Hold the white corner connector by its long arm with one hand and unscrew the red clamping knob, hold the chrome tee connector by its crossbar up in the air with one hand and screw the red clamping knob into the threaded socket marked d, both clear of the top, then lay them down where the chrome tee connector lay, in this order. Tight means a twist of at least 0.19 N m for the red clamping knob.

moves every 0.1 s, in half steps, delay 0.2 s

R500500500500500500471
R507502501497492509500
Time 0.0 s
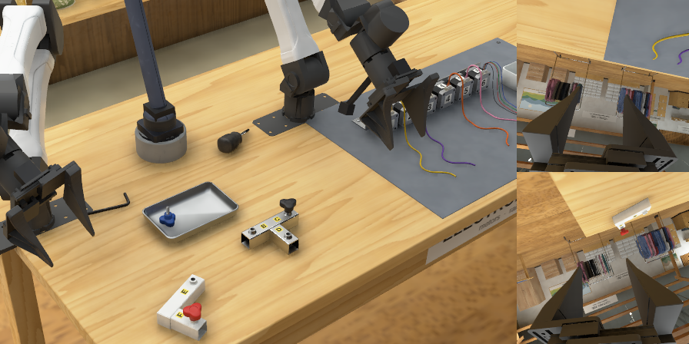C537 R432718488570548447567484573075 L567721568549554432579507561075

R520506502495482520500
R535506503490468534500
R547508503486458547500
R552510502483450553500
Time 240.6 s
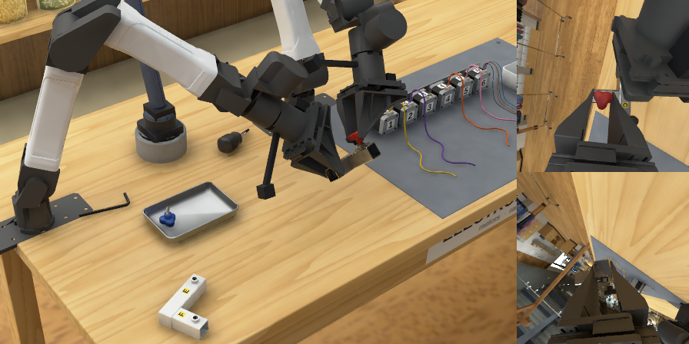C537 R536724546580559512442571540025 L543709551510566426448567553029

L500508506567592442496
L502508507566590441500
L504508507563586444500
L506506505559582448500
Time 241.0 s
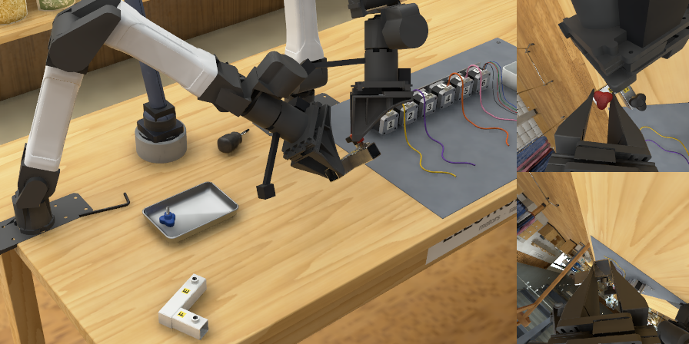C537 R536724546580559512442571540025 L542710552503587451506548587028

L506504503547564459500
L506502500527542474512
L503502497500504497500
L498500493475468521500
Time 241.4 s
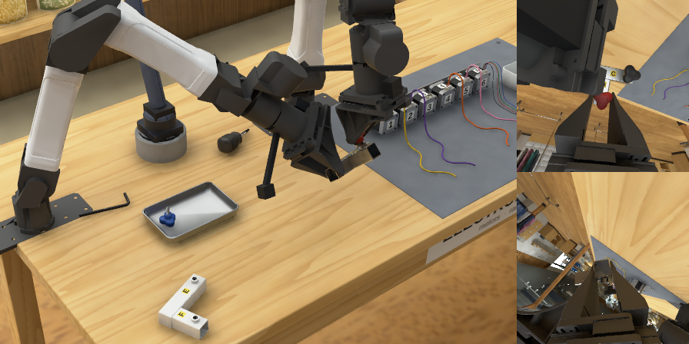C537 R536724546580559512442571540025 L542711553518597483562502579028

L496496493455438540500
L497492494441418552500
L498490496434410556500
L498492496433410558500
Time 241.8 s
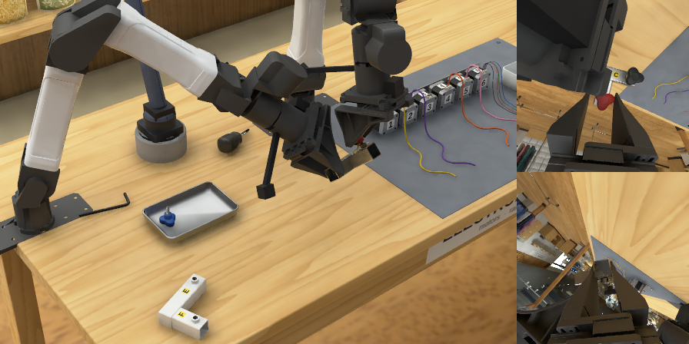C537 R536724546580559512442571540025 L542711552512596474547518586040

L500494497434414556500
L501496499442422550500
L503496500455440540500
L501498501473462526485
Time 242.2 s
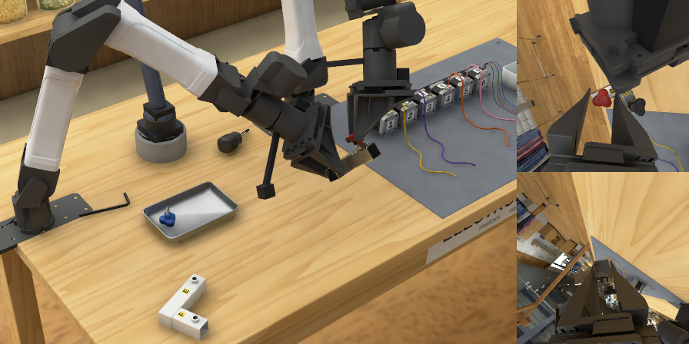C537 R536724546580559512442571540025 L542709551504578438477562575040

L500502500499500501500
L500506503525534479500
L496510504548564460500
L495510506562582448500
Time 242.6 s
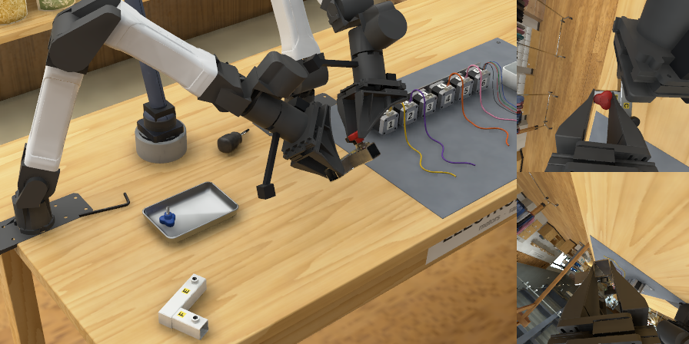C537 R536724546580559512442571540025 L543708551510565425448568552027

L500510508566588441500
L503510508567592440500
L506508508564586443500
L509508505560580447500
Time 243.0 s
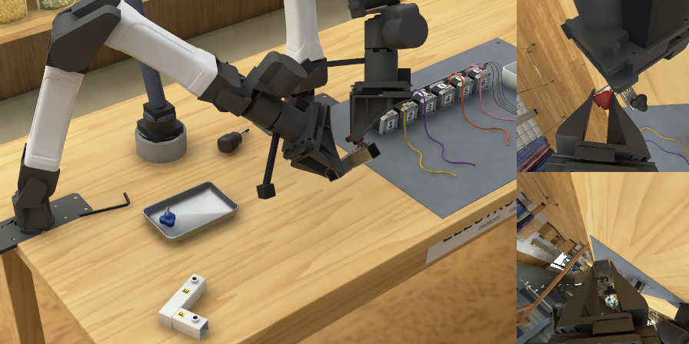C537 R536724546580559512442571540025 L541710552503587451506549587027

L510506504545564457500
L510502501527540474513
L506500497501504496500
L503498494477468519500
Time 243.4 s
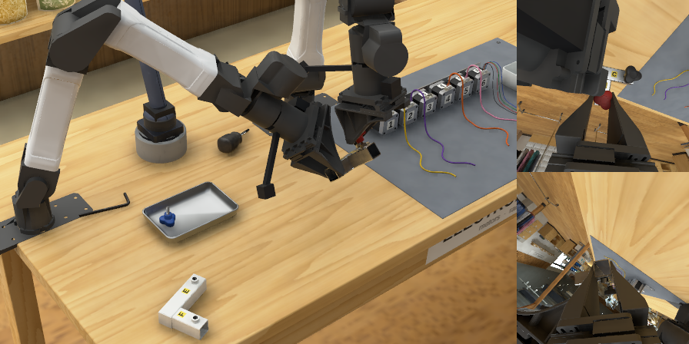C537 R536724546580559512442571540025 L542711553517597483562503578027

L497498494453436538500
L497494494440418550500
L497490494433410558500
L498490493434410559500
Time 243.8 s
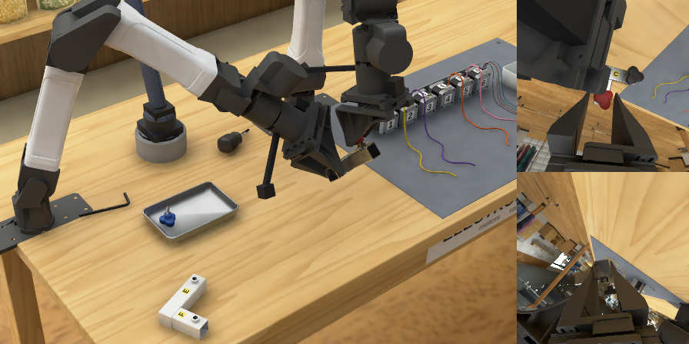C537 R536724546580559512442571540025 L542711552512596474548517586040

L498494496437414556500
L500496500444422552500
L501496501455440540500
L501498501468460528500
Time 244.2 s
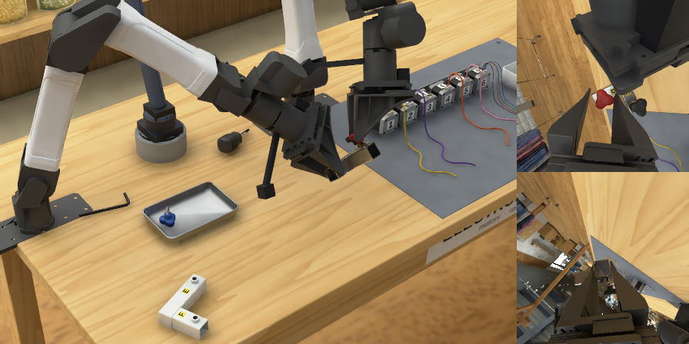C537 R536724546580559512442571540025 L542709551504578438477562575040

L500500500484478515500
hold
hold
hold
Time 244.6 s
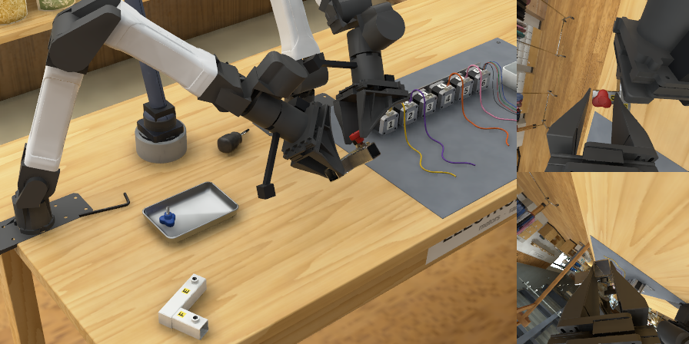C537 R536724546580559512442571540025 L542709551511563423443567547040

L499502501515520487485
L499504501532544472500
L497502500548568457500
L496506504558582450500
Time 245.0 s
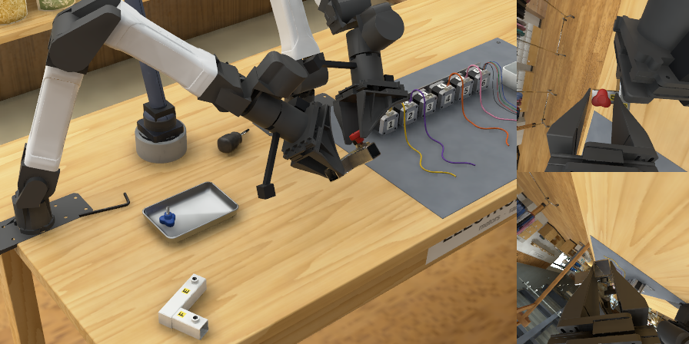C537 R536724546580559512442571540025 L542709552510566425447567551038

L500506506564588443500
L503506506564590443496
L503504506563588444500
L504504504556580448500
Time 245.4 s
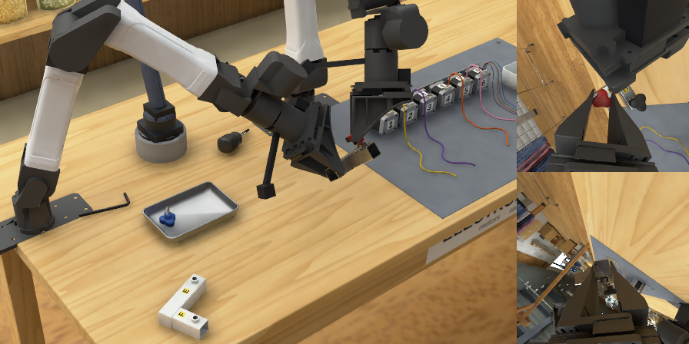C537 R536724546580559512442571540025 L542710552503587451506549587029

L506502503544562459500
L506502500527542474512
L501500496501504499500
L498496493475468521500
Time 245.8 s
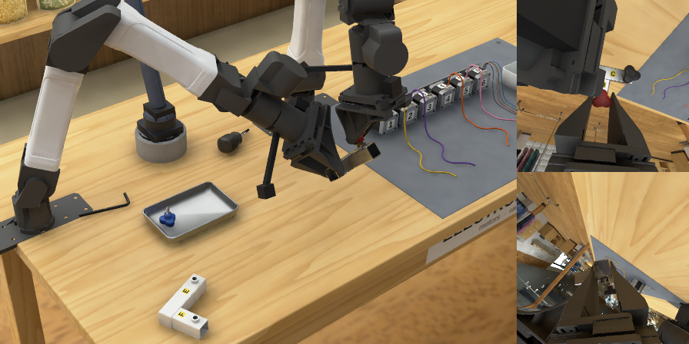C537 R536724546580559512442571540025 L542711554518597483562502579028

L495496490452438540500
L497492489438418552500
L498492490433410558500
L500492492433410558500
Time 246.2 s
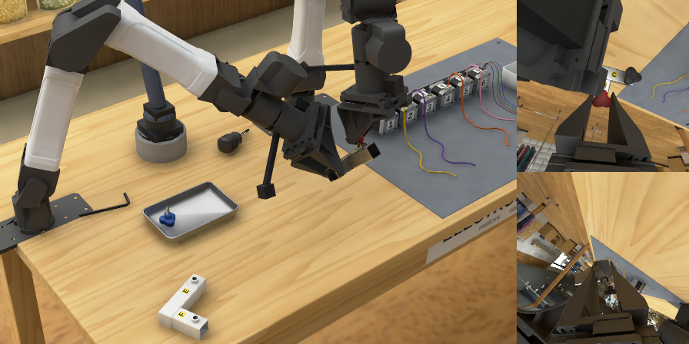C537 R536724546580559512442571540025 L542711553512596474548517586028

L501494496437414556500
L501494499441420552500
L501496499455438540500
L501500501471462525485
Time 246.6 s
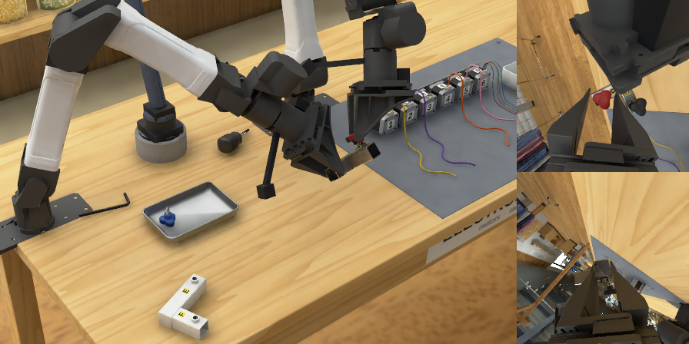C537 R536724546580559512442571540025 L542709552504578438477561576040

L503502500499500501500
L496506502525534479500
L494508503548564460500
L497508506560582447496
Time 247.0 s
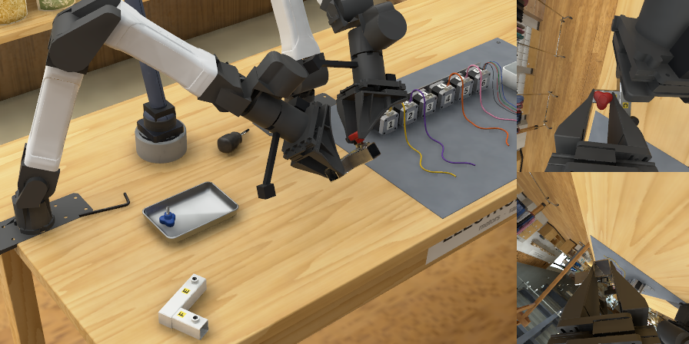C537 R536724546580559512442571540025 L543709551510566425448568552029

L500508506567590442500
L502506507567590442500
L503506506563586444500
L504504504559580448500
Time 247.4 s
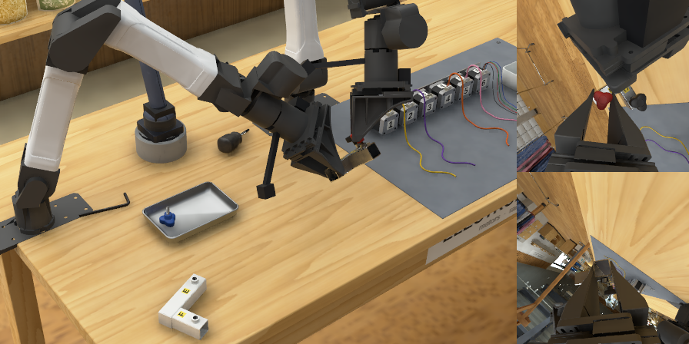C537 R536724546580559512442571540025 L542710552503587451506548587028

L506504503545564460500
L504504498527540476512
L501502496499502499500
L501500493475468521500
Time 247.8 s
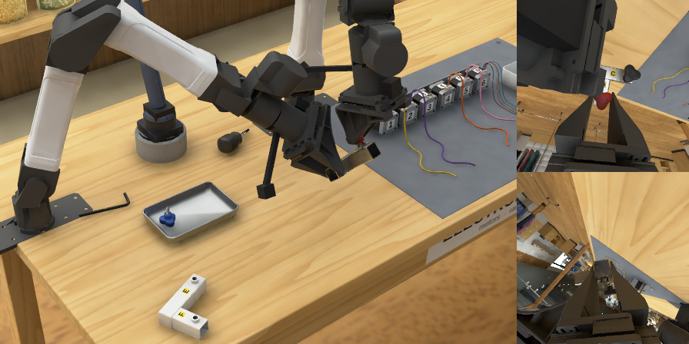C537 R536724546580559512442571540025 L542711553518597483562502578028

L497496494455438540500
L497492494441418552500
L498490496434410556500
L500490494433410558500
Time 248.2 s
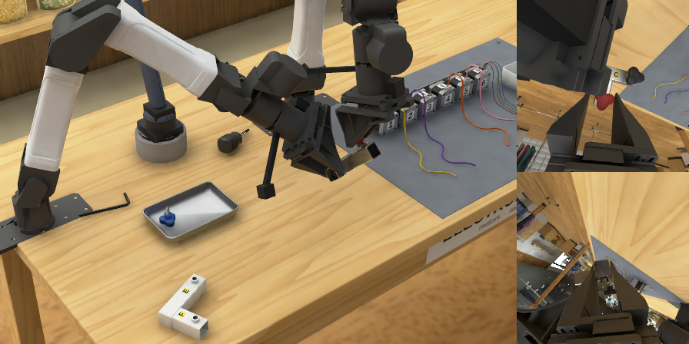C537 R536724546580559512442571540025 L542711552512596474547518586040

L500492497434414556500
L500496500441422552500
L500498500455438540500
L500500500474464525485
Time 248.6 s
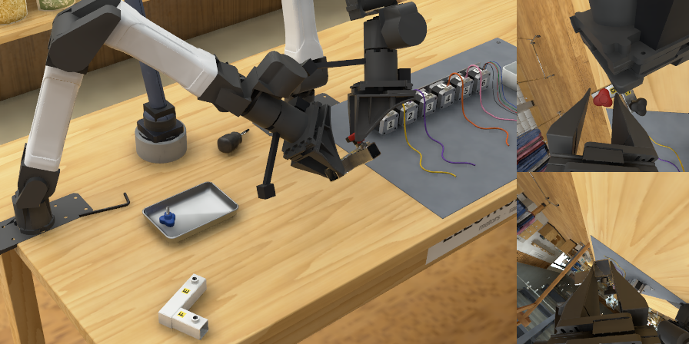C537 R536724546580559512442571540025 L543709551504578438477562575040

L503500500499500501500
L499504501525534479500
L493510504548564460500
L496510507560582447500
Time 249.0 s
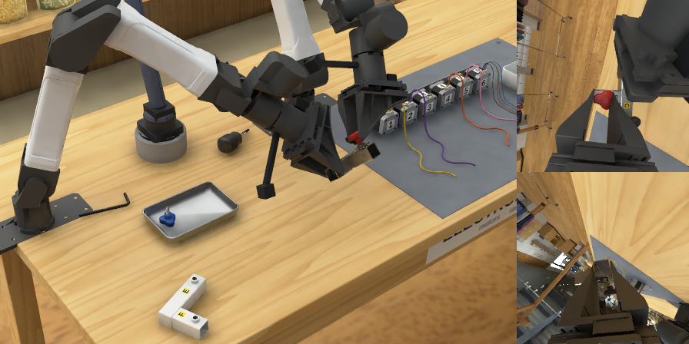C537 R536724546580559512442571540025 L543709551510566425449568552027

L499510507566588444500
L502508507567590442500
L504508507564588443500
L506506505558580447500
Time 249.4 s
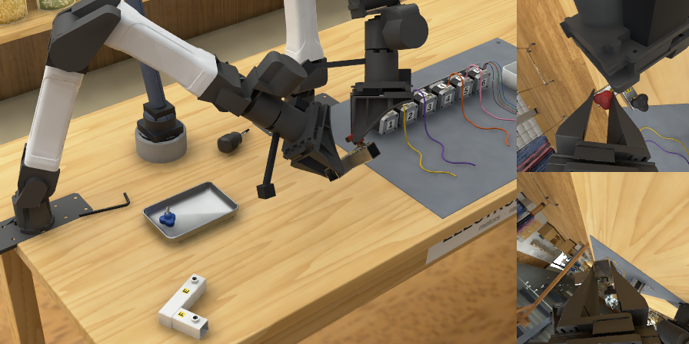C537 R536724546580559512442571540025 L542710552503587451506549587027

L506504503545564457500
L506502500529542472513
L503500497500504497500
L501498496475468521500
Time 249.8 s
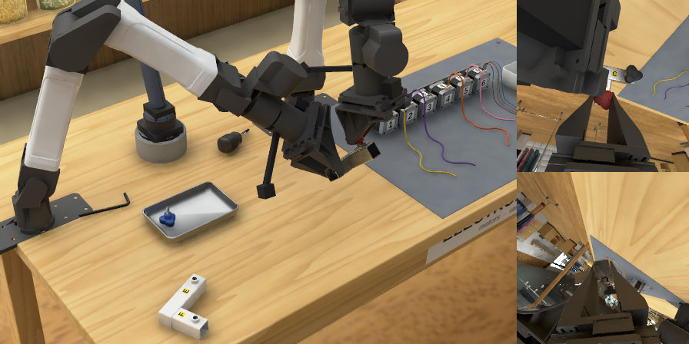C537 R536724546580559512442571540025 L542711553518597483562502578027

L500496494455436540500
L498494496441418552500
L498492496434410556500
L498490496433410558500
